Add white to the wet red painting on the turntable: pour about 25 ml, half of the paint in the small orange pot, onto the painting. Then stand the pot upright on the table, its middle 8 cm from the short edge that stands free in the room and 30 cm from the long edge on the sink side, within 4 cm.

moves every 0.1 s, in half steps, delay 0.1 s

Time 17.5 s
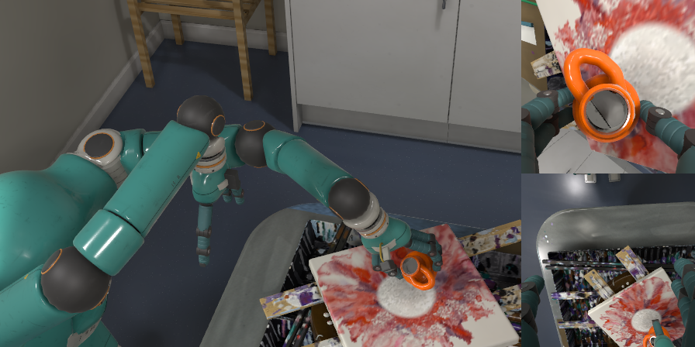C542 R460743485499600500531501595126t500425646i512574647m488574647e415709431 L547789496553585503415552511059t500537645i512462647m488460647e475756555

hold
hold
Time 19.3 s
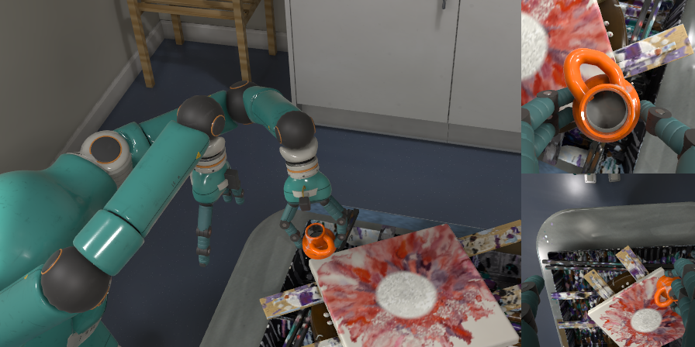C542 R460743485499600500531500595126t500425646i512574647m488574647e415708431 L496787517509594466401513511059t500537645i512462647m488460647e465761600

L403532540490514517500e452504574
L407548539492514516500e451502572
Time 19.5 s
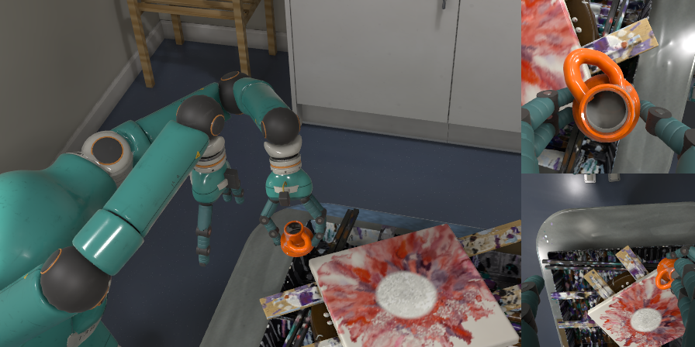C542 R460743485499600500531501595126t500425646i512574647m488574647e416710431 L485790521501593463402508516059t500537645i512462647m488460647e460762608

L417556536493514513500
L425576531496514511500
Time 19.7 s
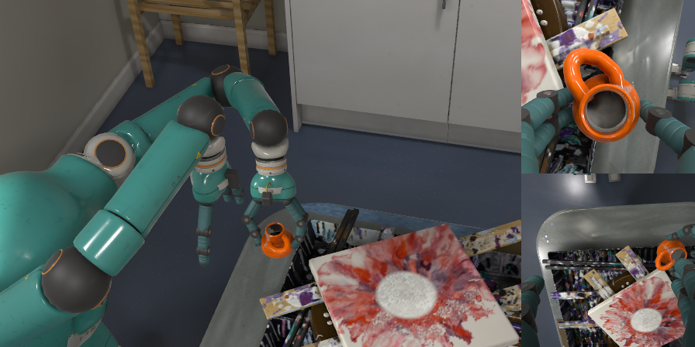C542 R460743485499600500531500595126t500425646i512574647m488574647e415709431 L476796525496592461402504520059t500537645i512462647m488460647e454761616

L441582523497514509500
L458586517497512508500
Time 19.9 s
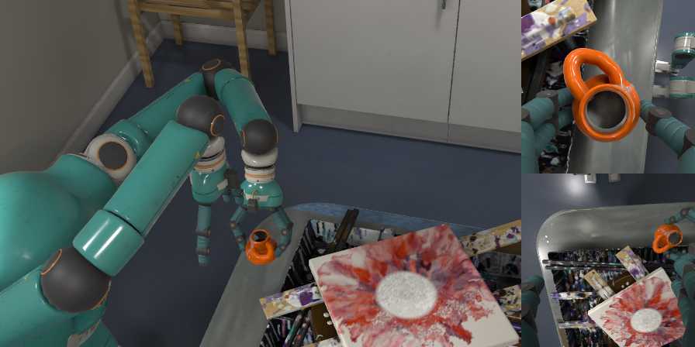C542 R460743485499600500531500595126t500425646i512574647m488574647e415709431 L470805527491591460403501525059t500537645i512462647m488460647e450761620

L473584511499508504500
L485576507
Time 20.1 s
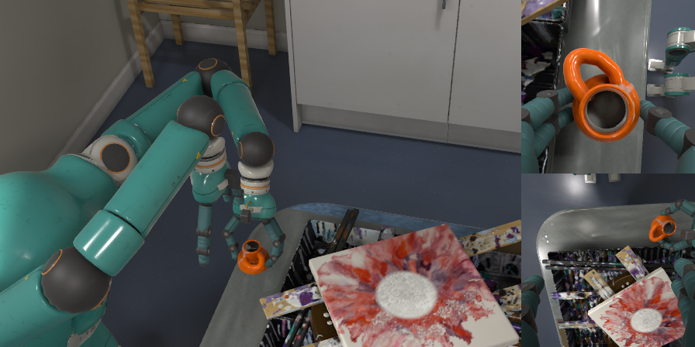C542 R460743485499600500531500595126t500425646i512574647m488574647e415709431 L466814528488591459404500528059t500537645i512462647m488460647e448763622

L492566504500502500500
L497556501500502500500
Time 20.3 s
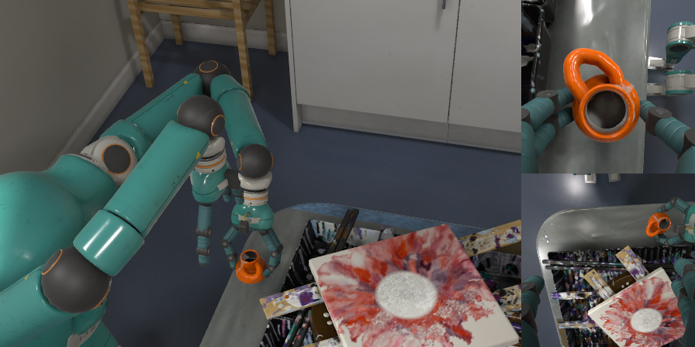C542 R460743485499600500531500595126t500425646i512574647m488574647e415709431 L465822529488591459404500529059t500537645i512462647m488460647e447766623

L499544502
L500534500
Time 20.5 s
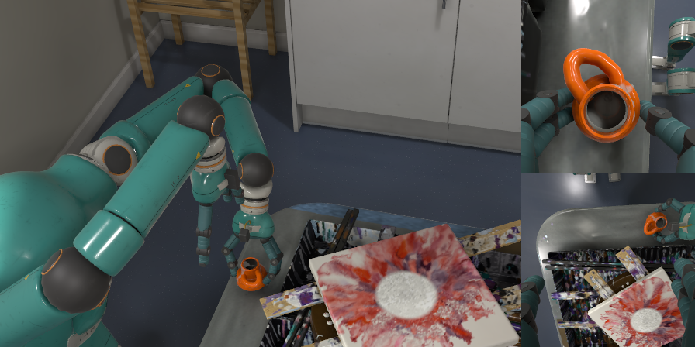C542 R460743485499600500531500595126t500425646i512574647m488574647e415709431 L465827529487591460404500530059t500537645i512462647m488460647e448768623

L500522500
L500514500
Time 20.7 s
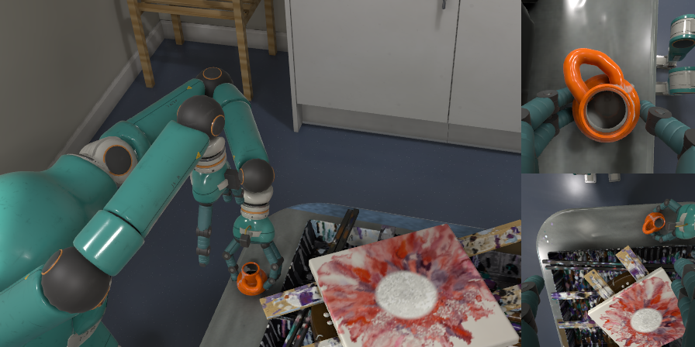C542 R460743485499600500531501595126t500425646i512574647m488574647e415709431 L465830529487591459404500529059t500537645i512462647m488460647e448769622

L500508500
L500504500
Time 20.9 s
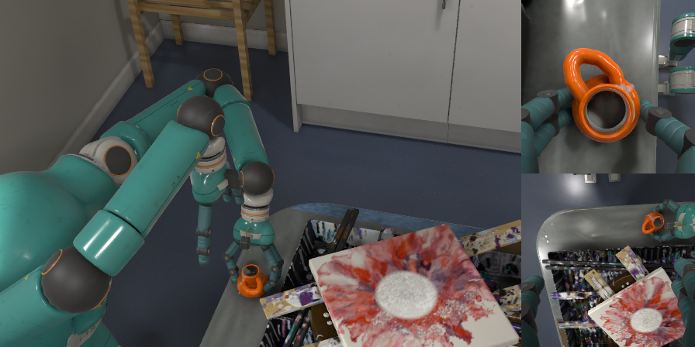C542 R460743485499600500531501595126t500425646i512574647m488574647e415709431 L465830529488591459404500529059t500537645i512462647m488460647e448770622

hold
hold
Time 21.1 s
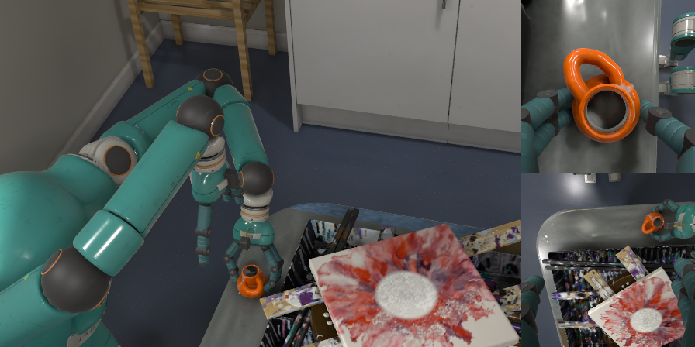C542 R460743485499600500531500595126t500425646i512574647m488574647e415709431 L465830529488591459404500529059t500537645i512462647m488460647e448770622

hold
hold
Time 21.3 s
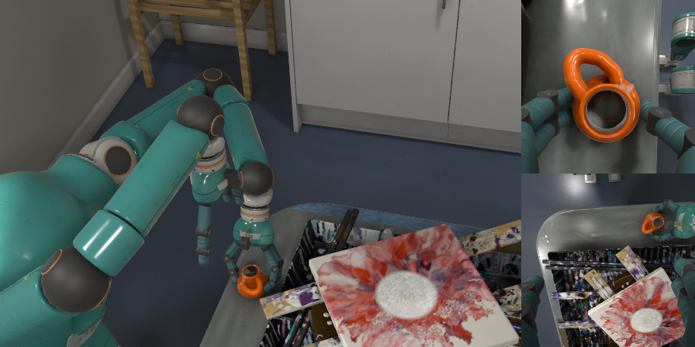C542 R460743485499600500531500595126t500425646i512574647m488574647e415709431 L465830529488591459404501529059t500537645i512462647m488460647e448770623

L500500500500500500500
hold
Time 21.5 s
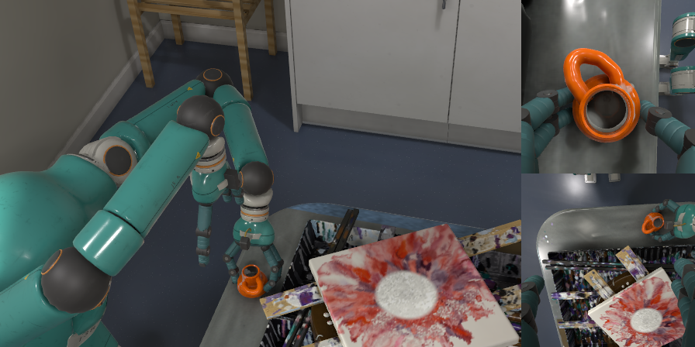C542 R460743485499600500531500595126t500425646i512574647m488574647e415709431 L465830529488591459404501529059t500537645i512462647m488460647e448770623

hold
hold
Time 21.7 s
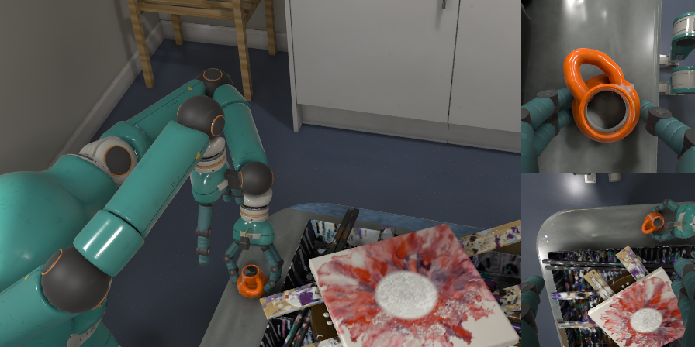C542 R460743485499600500531501595126t500425646i512574647m488574647e415709431 L465830529488591459404501529059t500537645i512462647m488460647e448770623

hold
Lt500491498i500507499m500506499
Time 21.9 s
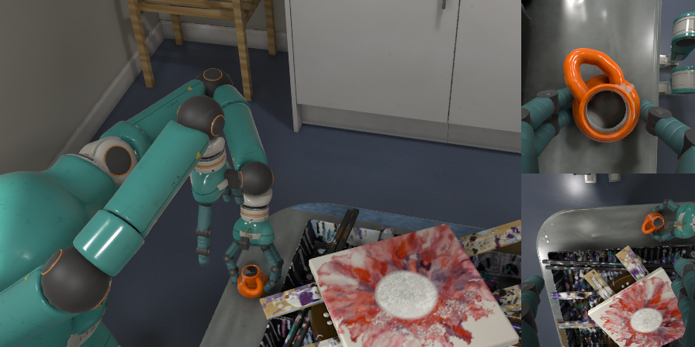C542 R460743485499600500531500595126t500425646i512574647m488574647e415709431 L465830529488591459404501529059t500537645i512462647m488460647e448770623

Lt500501500i500501500m500501500
Lt500501500i500499500m500498500
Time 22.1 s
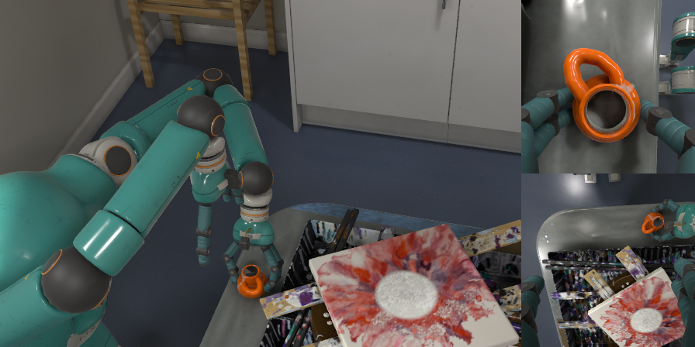C542 R460743485499600500531501595126t500425646i512574647m488574647e415709431 L465830529488591459404501529060t500538645i512462647m488460646e448770623

Lt500502500i500497500m500497500
Lt500502500i500496500m500496500
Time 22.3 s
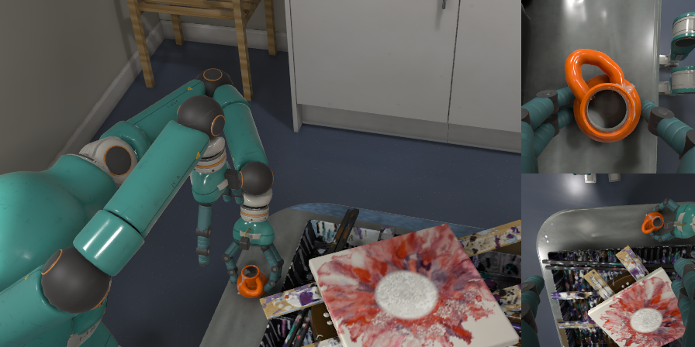C542 R460743485499600500531501595126t500425646i512574647m488574647e415709431 L465830529488591459404501529063t500540645i512461647m488459647e448770623

hold
hold
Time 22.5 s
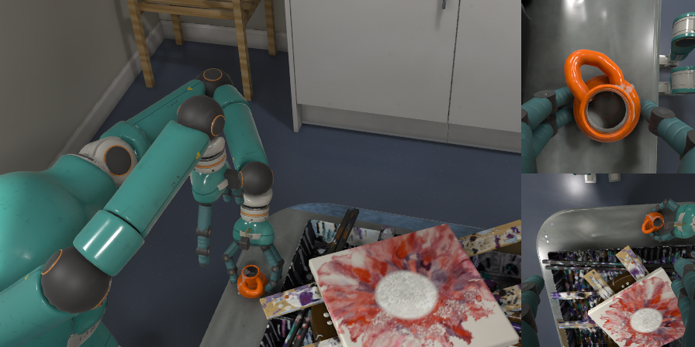C542 R460743485499600500531501595126t500425646i512574647m488574647e415709431 L465830529488591459404501529066t500541645i512459647m488457646e448770623

Lt500502500m500501500
L501496503t500507500i500494500m500496500
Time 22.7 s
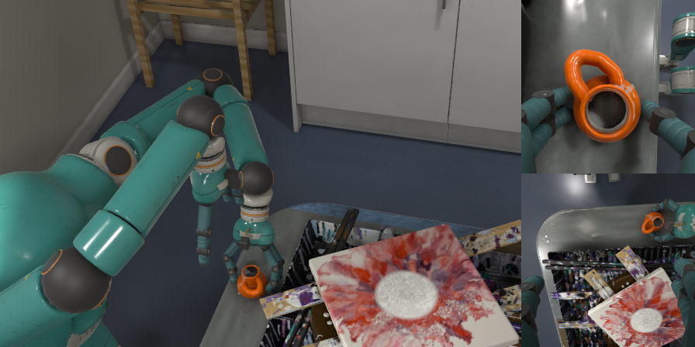C542 R460743485499600500531501595126t500425646i512574647m488574647e415709431 L465830529488591459404501529067t500542645i512458647m488457646e448770623

L502486507501500503500t500507500
L505472515t500507500i500494500m500495500
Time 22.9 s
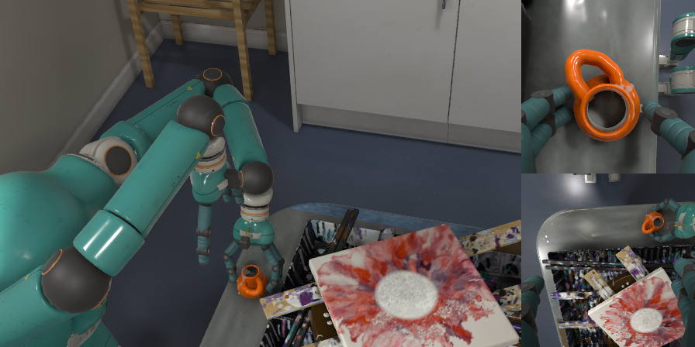C542 R460743485499600500531501595126t500425646i512574647m488574647e415709431 L465829529487591460404500529075t500546646i512454647m488454647e447769623

L508460520
L505442523t500507500i500493500m500493500
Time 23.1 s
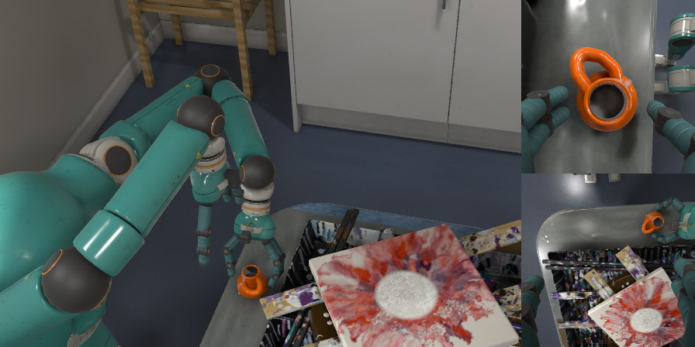C542 R460743485499600500531501595126t500425646i512574647m488574647e415709431 L466825531487591460404499529080t500549646i512452647m488452647e446765624

L499422525t500514500i500486500m500485500
L489412519t500522500i500480500m500478500
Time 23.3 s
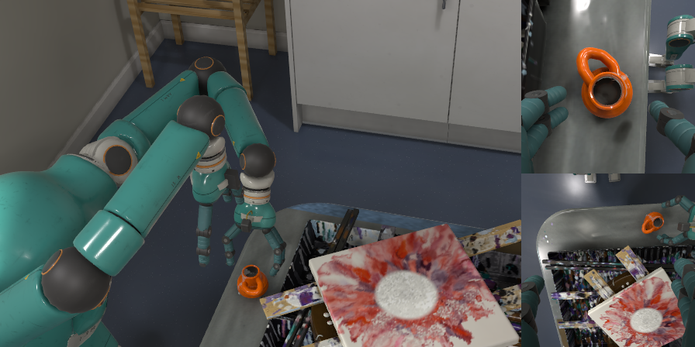C542 R460743485499600500531501595126t500425646i512574647m488574647e415709431 L466817534487591460404499529092t500555646i512446647m488446647e443760626

L475408510t500520500m500480500
L471416504t500512500i500488500
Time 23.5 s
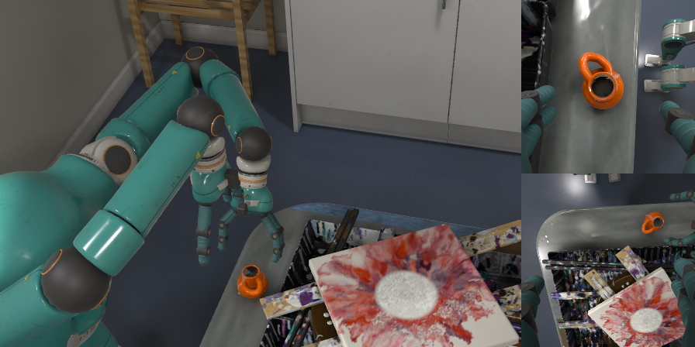C542 R460743485499600500531501595126t500425646i512574647m488574647e415709431 L464807535487591460404500529121t500570646i512433647m488431647e440754627

L477434505t500505500i500493500
L488460504i500496500m500499500
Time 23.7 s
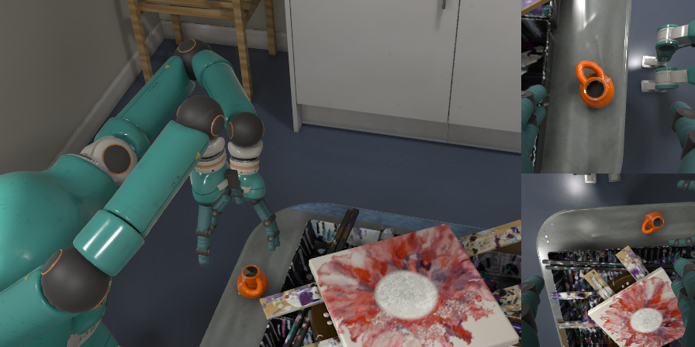C542 R460743485499600500531500595126t500425646i512574647m488574647e416709431 L461800536487591460404500529126t500575646i512427647m488426647e438750627

L497484503
hold
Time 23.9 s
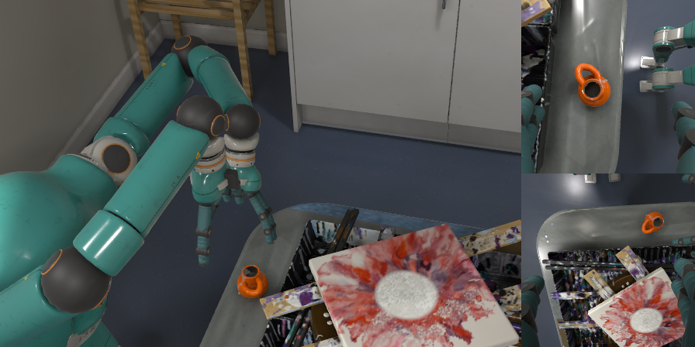C542 R460743485499600500531500595126t500425646i512574647m488574647e416709431 L460797536487591460404500529126t500575646i512426647m488426647e437749627

L500500500
hold
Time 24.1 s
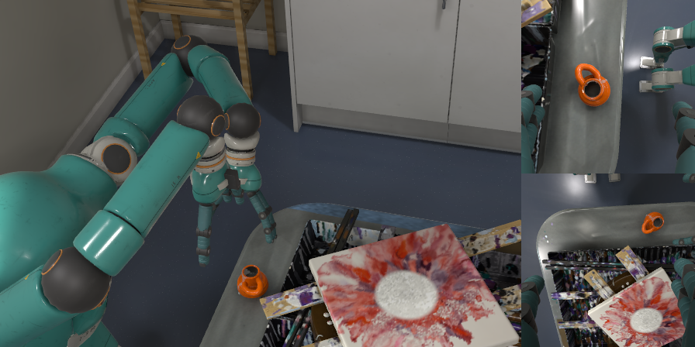C542 R460743485499600500531501595126t500425646i512574647m488574647e416709431 L460797536487591460404499529126t500575646i512426647m488426647e437749627

hold
hold
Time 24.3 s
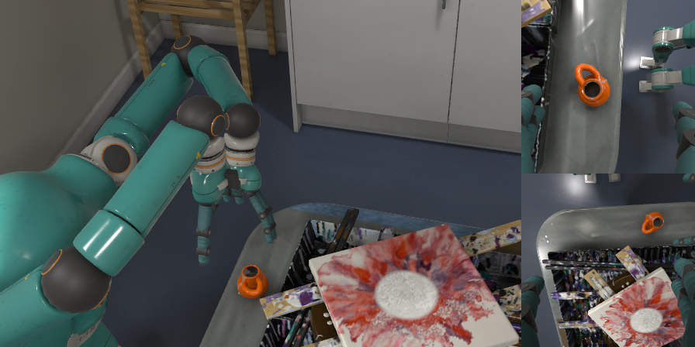C542 R460743485499600500531501595126t500425646i512574647m488574647e416709431 L460797536487591460404499529126t500575646i512426647m488426647e437749627

hold
hold
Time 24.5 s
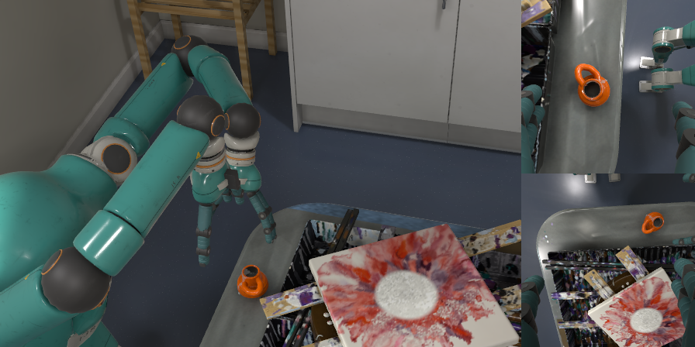C542 R460743485499600500531501595126t500425646i512574647m488574647e415709431 L460797536487591460404499529126t500575646i512426647m488426647e437749627

hold
hold
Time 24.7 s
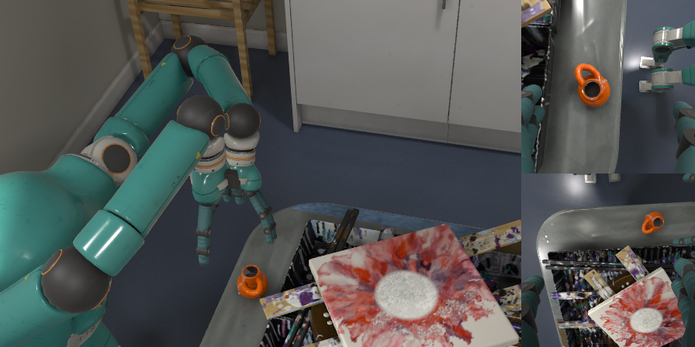C542 R460743485499600500531501595126t500425646i512574647m488574647e415709431 L460797536487591460404499529126t500575646i512426647m488426647e437749627

hold
hold
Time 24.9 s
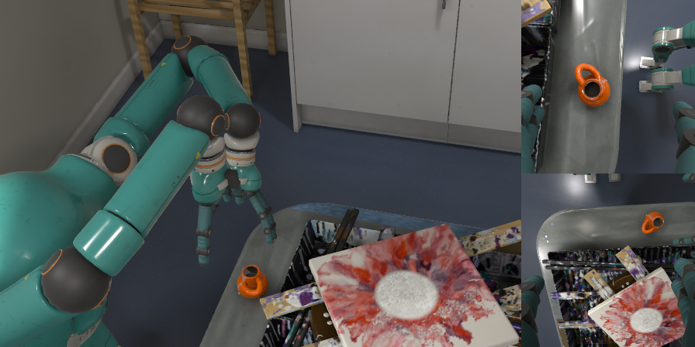C542 R460743485499600500531501595126t500425646i512574647m488574647e415709431 L460797536487591460404499529126t500575646i512426647m488426647e437749627

hold
hold
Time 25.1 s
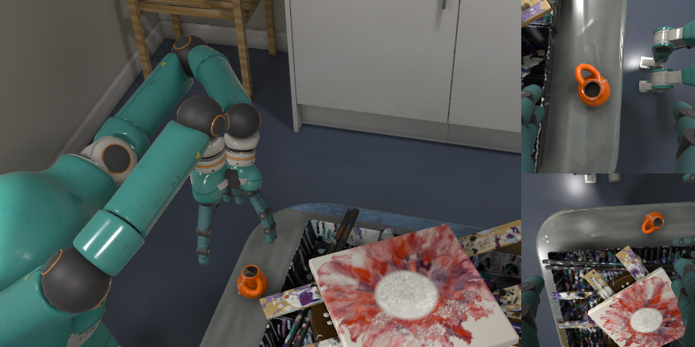C542 R460743485499600500531501595126t500425646i512574647m488574647e415709431 L460797536487591460404499529126t500575646i512426647m488426647e437749627

hold
hold
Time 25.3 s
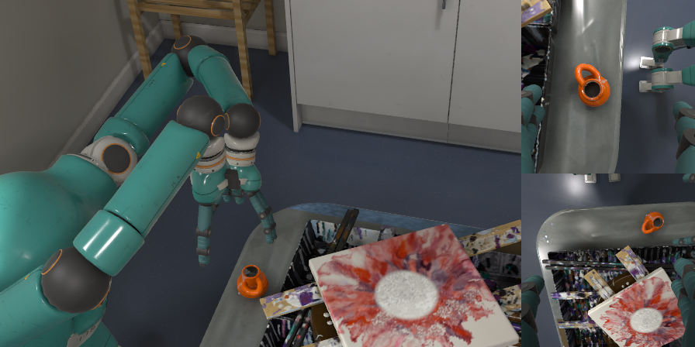C542 R460743485499600500531500595126t500425646i512574647m488574647e415709431 L460797536487591460404499529126t500575646i512426647m488426647e437749627

done
